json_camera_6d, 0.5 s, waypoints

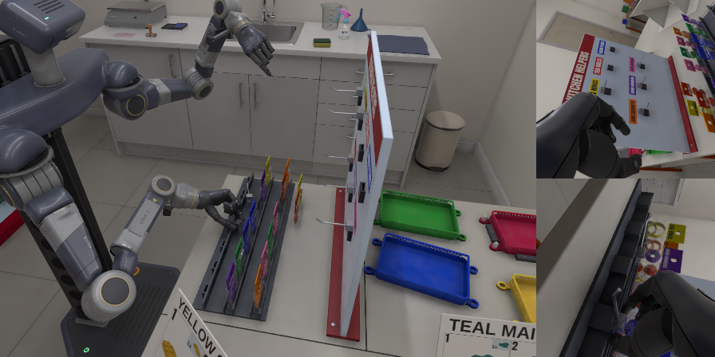R -93 127 1066, 71 70 1, 50 -52 69, 15, tips 15 25 125, 15 67 126, 6 43 75, -10 40 66, -21 39 59. L -3 -330 1112, 59 71 39, -12 -40 91, 16, tips 15 -25 124, 15 -69 126, 6 -43 74, -10 -40 66, -21 -39 59. Base. Camera 788, 0 -80 -60
{"right": {"position": [-0.093, 0.127, 1.066], "rotation": [-0.487, 0.491, 0.722, 0.501, -0.520, 0.692], "gripper": 0.015, "thumb": [0.015, 0.025, 0.125], "index": [0.015, 0.067, 0.126], "middle": [0.006, 0.043, 0.075], "ring": [-0.010, 0.040, 0.066], "little": [-0.021, 0.039, 0.059]}, "left": {"position": [-0.003, -0.330, 1.112], "rotation": [-0.798, 0.583, 0.156, -0.116, -0.402, 0.908], "gripper": 0.016, "thumb": [0.015, -0.025, 0.124], "index": [0.015, -0.069, 0.126], "middle": [0.006, -0.043, 0.074], "ring": [-0.010, -0.040, 0.066], "little": [-0.021, -0.039, 0.059]}, "base": [0.000, 0.000, 0.000]}

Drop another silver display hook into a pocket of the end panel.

{"right": {"position": [-0.093, 0.126, 1.066], "rotation": [-0.487, 0.491, 0.722, 0.501, -0.520, 0.691], "gripper": 0.000, "thumb": [0.016, 0.042, 0.121], "index": [0.017, 0.051, 0.122], "middle": [0.006, 0.043, 0.072], "ring": [-0.010, 0.040, 0.064], "little": [-0.021, 0.039, 0.057]}, "left": {"position": [-0.003, -0.330, 1.112], "rotation": [-0.798, 0.583, 0.156, -0.116, -0.402, 0.908], "gripper": 0.016, "thumb": [0.016, -0.025, 0.124], "index": [0.016, -0.068, 0.125], "middle": [0.006, -0.043, 0.075], "ring": [-0.010, -0.040, 0.066], "little": [-0.022, -0.039, 0.059]}, "base": [0.000, 0.000, 0.000]}
